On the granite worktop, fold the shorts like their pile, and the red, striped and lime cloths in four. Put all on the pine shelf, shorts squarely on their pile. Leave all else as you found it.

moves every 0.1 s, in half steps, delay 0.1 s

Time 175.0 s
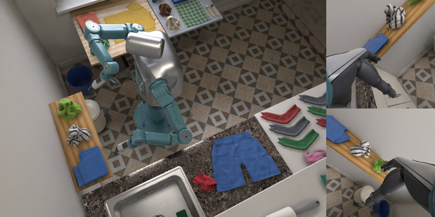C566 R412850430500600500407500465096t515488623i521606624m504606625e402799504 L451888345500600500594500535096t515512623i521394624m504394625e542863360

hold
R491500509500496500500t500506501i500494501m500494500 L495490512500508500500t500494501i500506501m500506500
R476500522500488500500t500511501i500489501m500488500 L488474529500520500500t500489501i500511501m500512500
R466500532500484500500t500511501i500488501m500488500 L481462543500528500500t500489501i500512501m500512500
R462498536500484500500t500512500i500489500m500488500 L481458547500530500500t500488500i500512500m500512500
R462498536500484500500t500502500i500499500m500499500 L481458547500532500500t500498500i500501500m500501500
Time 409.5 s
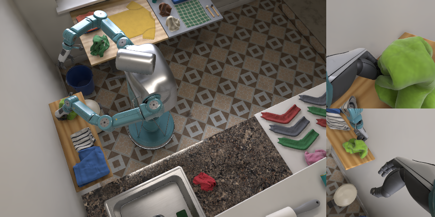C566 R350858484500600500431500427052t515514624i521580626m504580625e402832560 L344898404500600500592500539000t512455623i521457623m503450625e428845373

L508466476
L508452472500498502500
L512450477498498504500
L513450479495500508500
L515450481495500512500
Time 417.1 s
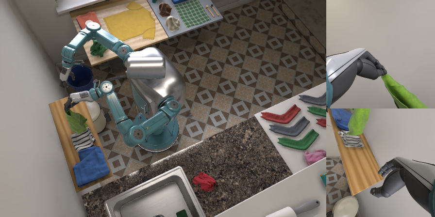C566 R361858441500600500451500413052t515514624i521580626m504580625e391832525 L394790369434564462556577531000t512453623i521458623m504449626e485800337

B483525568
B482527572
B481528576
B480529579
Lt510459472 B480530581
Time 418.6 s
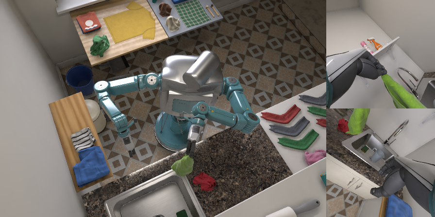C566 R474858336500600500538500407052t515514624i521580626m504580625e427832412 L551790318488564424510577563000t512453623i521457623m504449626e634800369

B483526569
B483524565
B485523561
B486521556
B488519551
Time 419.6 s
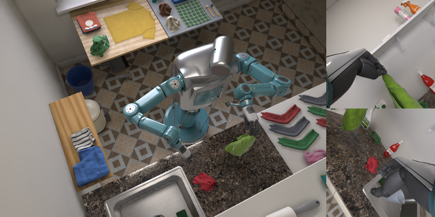C566 R545858330500600500571500430052t515514624i521580626m504580625e470832382 L623790343519564426484577562000t512453622i521457623m504449626e677800420

B497505513
hold
hold
hold
hold
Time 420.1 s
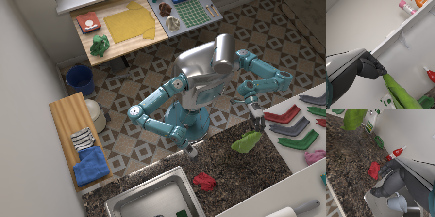C566 R550858331500600500573500432052t515514624i521580626m504580625e472832381 L628790347522564427483577562000t512453622i521457623m504449626e679800423

hold
hold
hold
hold
hold
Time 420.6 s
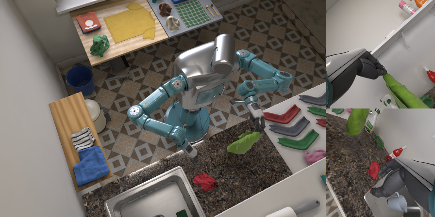C566 R550858331500600500573500432052t515514624i521580626m504580625e472832381 L628790346522564427483577562000t512453622i521457623m504449626e679800423

hold
hold
hold
hold
hold
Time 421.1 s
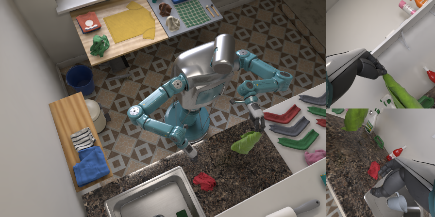C566 R550858331500600500573500432052t515514624i521580626m504580625e472832381 L628790346522564427483577562000t512453622i521457623m504449626e679800423

hold
hold
hold
hold
hold
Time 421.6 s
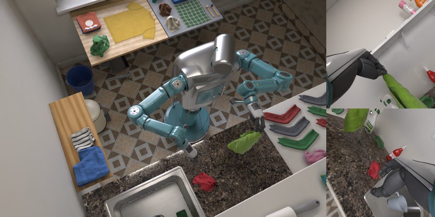C566 R550858331500600500573500432052t515514624i521580626m504580625e472832381 L628790346522564427482577562000t512453622i521457623m504449626e679800423

hold
hold
hold
hold
hold
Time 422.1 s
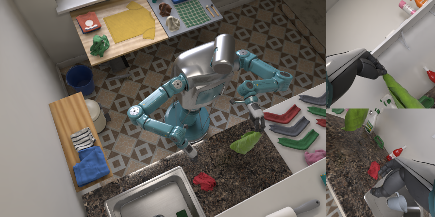C566 R550858331500600500573500432052t515514624i521580626m504580625e472832381 L628790346522564427482577562000t512453622i521457623m504449626e679800423

hold
hold
hold
hold
hold
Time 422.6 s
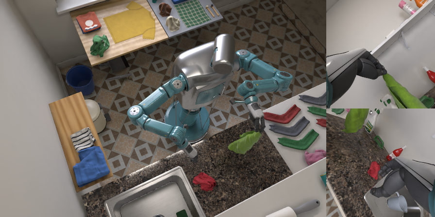C566 R550858331500600500573500432052t515514624i521580626m504580625e472832381 L628790346522564427482577562000t512453622i521457623m504449626e679800423

hold
hold
hold
hold
hold
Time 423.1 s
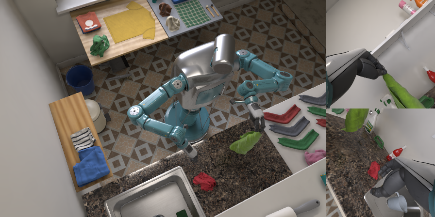C566 R550858331500600500573500432052t515514624i521580626m504580625e472832381 L628790346522564427482577562000t512453622i521457623m504449626e679800423

hold
hold
hold
hold
hold
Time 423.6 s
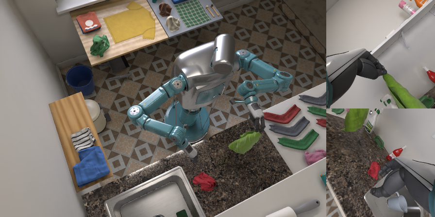C566 R550858331500600500573500432052t515514624i521580626m504580625e472832381 L628790346522564427482577562000t512453622i521457623m504449626e679800423

hold
hold
hold
hold
hold
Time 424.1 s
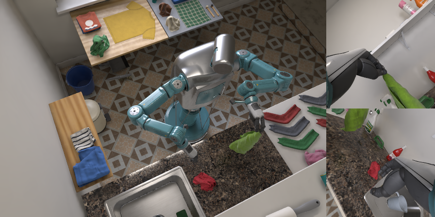C566 R550858331500600500573500432052t515514624i521580626m504580625e472832381 L628790346522564427482577562000t512452622i521457623m504449626e679800423

hold
hold
hold
hold
hold
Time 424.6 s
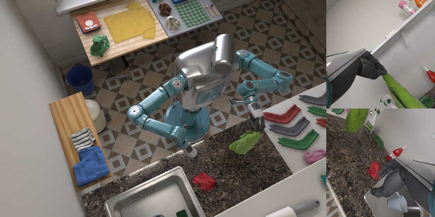C566 R550858331500600500573500432052t515514624i521580626m504580625e472832381 L628790346522564427482577562000t512452622i521457623m504449626e679800423

hold
hold
hold
hold
R514500497503506488500t500504500i500497500m500497500 L502504494502494500500
R530500496506512476500t500506500m500499500 L505508488504490502500
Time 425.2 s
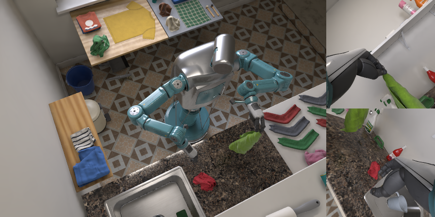C566 R550858331500600500573500432051t515514624i521580626m504580625e472832381 L628790346522564427482577562000t512452622i521457623m504449626e678800423

R536502494508516470500t501521497i500487498m500494499 L507512484506488502500
R536502494508516470500t500502500i500497500m500497500 L507512484506488502500
R536502496508516470500t501513497i500490498m500493499 L507512484504488502500
R536502498508516470500t499492502i500504501m500500501 L507510486504488502500
R538504499508516470500t499493501 L507512486506488502500
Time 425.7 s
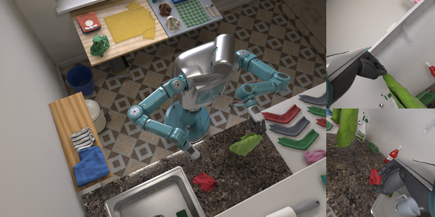C566 R560858330526596505561488422028t516528623i521569624m504573625e472833382 L630793343528568432474573563000t512452622i521457623m504449626e674800420

R538504499508516470500 L507512484506488502500
R538504501508516468500t500496500 L507512484504488502500
R536504500508518470500 L507512484504488502500
R536506502508518470500 L507512486506486502500
R536506502508516470500 L507512486506486504500
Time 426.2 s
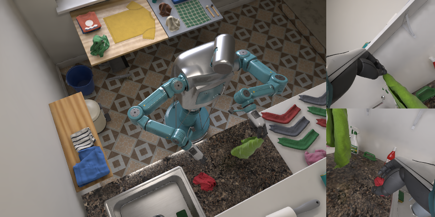C566 R571859330551586506544480413041t515519624i521575626m504575626e472836382 L632796339533572439466570563000t512452622i521457623m504449626e669800418

R536506506506516470500 L505512484504488504500
R538506507506516470500 L507512484504488502500
R538508509508516470500 L507512486506488502500
R536508508508516470500 L507512486506488502500
R537508513508516470500 L507514486504488502500
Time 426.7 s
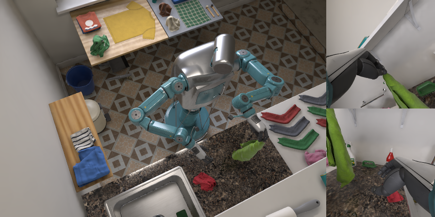C566 R581860331570571503527476407041t515519624i521575626m504575626e473840381 L634799336537575446457566562000t512452622i521457623m504449626e665800416

R537506513508516470500 L507514486504488504500
R539508511508516470500 L507514484504488504500e482496497
R539508511508518468500e526560496 L507512484504490504500e480488499
R537510513508518468500e532568500 L507512486504490504500e480490499
R537510513508516470500 L507514488504488504500e478494497
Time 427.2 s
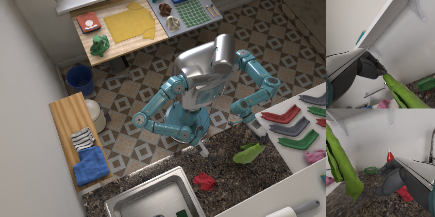C566 R592861334588548495505479402041t515519624i521575626m504575626e480855380 L636803332540579453448562559000t512452622i521457623m504449626e659800414

R539510513508516470500 L507514486504488504500e476492496
R539510513508516470500 L507512484504488504500e476492498
R541510515508516470500 L507512486504488504500e474496496
R541512515508516470500 L507514486504488502500e472500494
R541512515508518470500 L507514486504488502500
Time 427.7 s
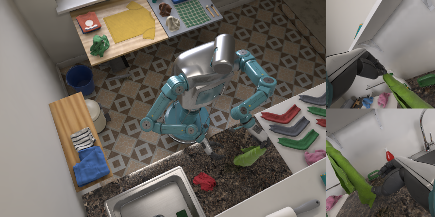C566 R601863337595526486489487402041t515519624i521575626m504575626e490873383 L638806329541582460440558556000t512452622i521457623m504449626e654798413

R541514517508518470500 L507514486504490504500
R541514519506516470500 L507516486504490504500
R539512517506516472500 L507514488504490504500
R523506510505510482500 L505508492
R510502505
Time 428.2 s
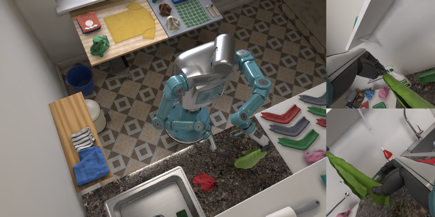C566 R612865340596502472472498404041t515519624i521575626m504575626e510894397 L640810326542584467433554552000t513452622i521457623m504449626e647800411

L500500500500498500500
hold
hold
hold
hold
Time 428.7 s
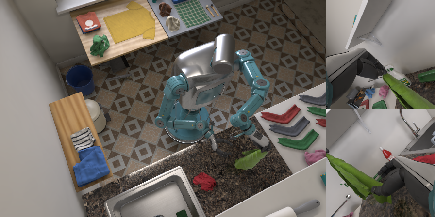C566 R613865341596500471471500404041t515519624i521575626m504575626e512895399 L640811326542585468432553551000t513452622i521457623m504449626e646800411

hold
hold
hold
hold
hold
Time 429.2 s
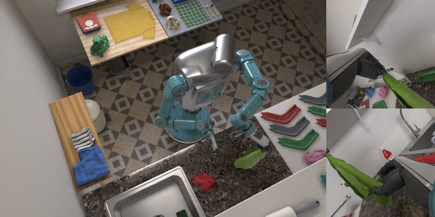C566 R613865341596500471471500404041t515519624i521575626m504575626e512895399 L640811326542585468432553551000t513452622i521457623m504449626e646800411

hold
hold
hold
hold
hold
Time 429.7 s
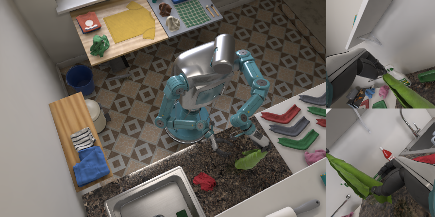C566 R613865341596500471471500404041t515519624i521575626m504575626e512895399 L640811326542585468432553551000t513452622i521457623m504449626e646800411

hold
hold
hold
hold
hold
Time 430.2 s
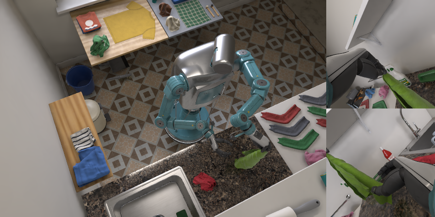C566 R613865341596500471471500404041t515519624i521575626m504575626e512895399 L640811326542585468432553551000t513452622i521457623m504449626e646800411

hold
hold
R518502499t500504500i500495500m500496500
R536506496t500505500i500494500m500494500
R546506495t500505500m500494500e545506491
R547506493t500504499i500496499m500498499e545502489
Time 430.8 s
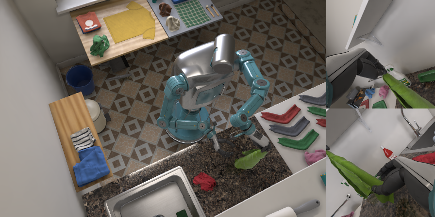C566 R619866340596500471471500404032t515523624i521570626m504570626e518897398 L640811326542585468432553551000t513452622i521457623m504449626e646800411

R547502491t501516496i500488497m500495498e545500491
R545500491t500501500i500498500m500499500e547500493
R545500489t501508498i500494498m500496499e545500491
R545500487t500493502i500506501m500501501e545498491
R545500485e543494491
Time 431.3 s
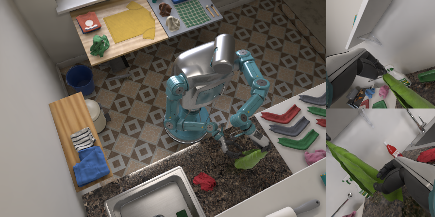C566 R631866337596500471471500404018t516531623i521563624m504566624e530896396 L640811326542585468432553551000t513452622i521457623m504449626e646800411

R541500487m500502501e539494491
R525500492
hold
R500500500
hold
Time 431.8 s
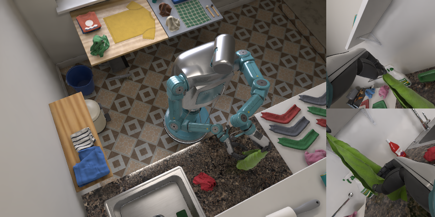C566 R636866336596500471471500404028t515525624i521568625m504568625e536896395 L640811326542585468432553551000t513452622i521457623m504449626e646800411

L500500500
hold
hold
hold
hold
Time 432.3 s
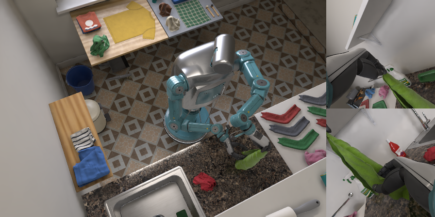C566 R637866336596500471471500404028t515525624i521568625m504568625e536896395 L640811326542585468432553551000t513452622i521457623m504449626e646800411

hold
hold
hold
hold
hold
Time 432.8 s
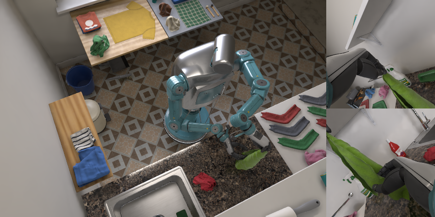C566 R637866336596500471471500404028t515525624i521568625m504568625e536896395 L640811326542585468432553551000t513452622i521457623m504449626e646800411

hold
hold
hold
hold
hold
hold
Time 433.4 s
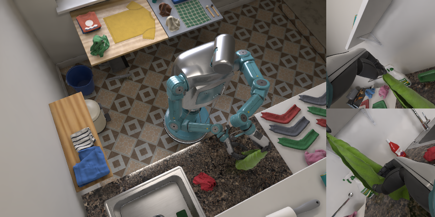C566 R636866336596500471471500404028t515525624i521568625m504568625e536896395 L640811326542585468432553551000t513452622i521457623m504449626e646800411

hold
Rt500501500m500499500
Rt500505500i500496500m500495500
hold
Rt500505500i500496500m500495500
Rt500504500i500496500m500495500
Rt500504500i500496500m500495500
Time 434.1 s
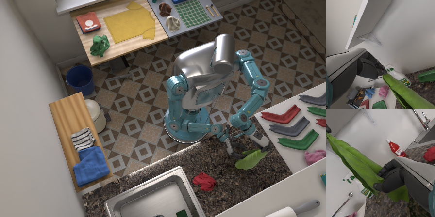C566 R637866336596500471471500404016t516531624i521563625m504561626e536896395 L640811326542585468432553551000t513452622i521457623m504449626e646800411

Rt500504500i500496500m500495500
Rt500504500i500495500m500495500
Rt499504500i500496500m500494500
Rt499504500i500495500m500494500
Rt500505500i500495500m500494500
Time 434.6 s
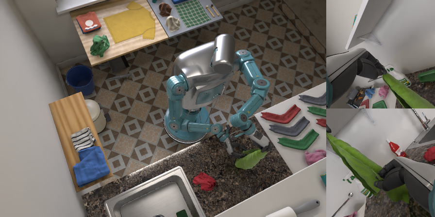C566 R637866336596500471471500404003t515537624i521557625m504553626e536896395 L640811326542585468432553551000t513452622i521457623m504449626e646800411

Rt500505500i500495500m500494500
Rt500505500i500495500
Rt500506499i500494499
Rt500508499i500493498
Rt501514495i499490496m501493496
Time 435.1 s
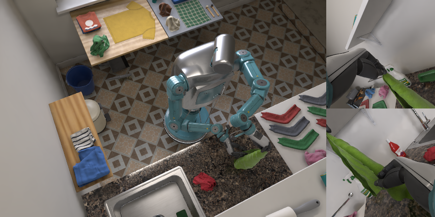C566 R637866336596500471471500404000t515539626i521552626m504549627e536896395 L640811326542585468432553551000t513452622i521457623m504449626e646800411

Rt504532485i498479490m501487493
Rt507546471i496469482m502482489
Rt507547468i497467480m501481488
Ri496468480
Rm502482488
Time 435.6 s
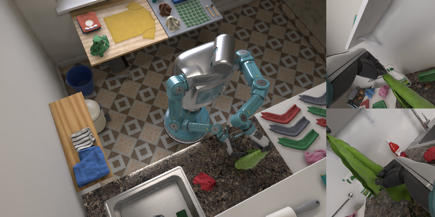C566 R636866336596500471471500404000t515543624i521550626m504548626e535896395 L640811326542585468432553551000t513452622i521457623m504449626e646800411

hold
hold
hold
hold
hold
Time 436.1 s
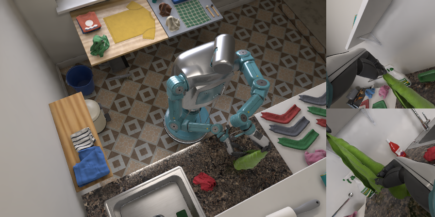C566 R637866336596500471471500404000t514543624i522549625m504548626e536896395 L640811326542585468432553551000t513452622i521457623m504449626e646800411

hold
hold
R478498501497494512500 L503504516502500504500e520488507
R456496505496488526500 L506510532503502510500e541480513
R445492506496486532500 L507510541505502512500e547476517
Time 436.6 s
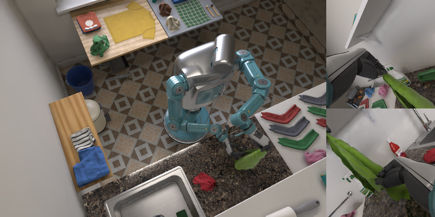C566 R632866336596507474475496403000t514543624i522550625m504548626e529893390 L641812329540586468431551552000t513452622i521457623m504449626e650798412

R449492509496486532500 L507512541505500512500e543478519
R453490509496484530500 L507514539505500512500e541486517
R455490511496484530500 L507514539505500512500e541494515
R457488509496486532500 L507514539505500512500e537490516
R457486509496486532500 L507512539505500510500e535482522
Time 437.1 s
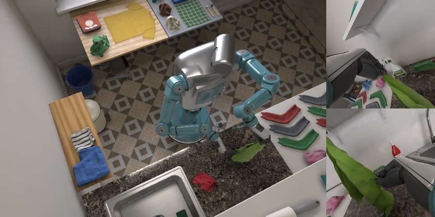C566 R620865339593533486489488401000t514543624i522549625m504549626e511881379 L642815339530591472426541554000t512451622i521457623m504449626e661795417

R459482509498484532500 L507512539505500510500e532480524
R461478507498484530500 L507512539505500512500e532480526
R463472508496484530500 L507512539505502512500e532478528
R465470512496484532500 L507512539505502512500e528478528
R469468512496486532500 L505512538505500512500e528478530
